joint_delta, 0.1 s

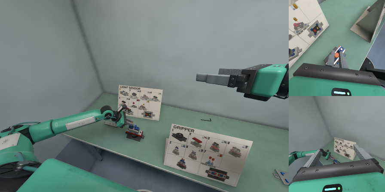R joints 69 38 -21 142 -108 86 45, 437 -103 1506, 64 70 -32, 71 -69 -11, 110. L joints 31 63 -54 115 -104 44 -23, 519 227 1024, 32 -59 -75, -88 -48 0, 15. Torso joints 835. Base. Head 15 40. Camera 138 23 1637, 74 20 -64, 26 -96 0

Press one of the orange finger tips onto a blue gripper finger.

R499500500501500500500500 L499500500500500499500485 B500500500
